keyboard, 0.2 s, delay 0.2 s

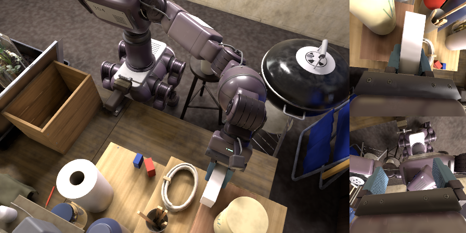R -277 362 749, 0 100 0, -91 0 42, 94. L 116 573 168, -30 71 -63, -90 1 44, 30. Camera 995, 2 86 51, 100 -2 0

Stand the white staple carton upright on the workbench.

L> d5 f2 w38 e7 x30
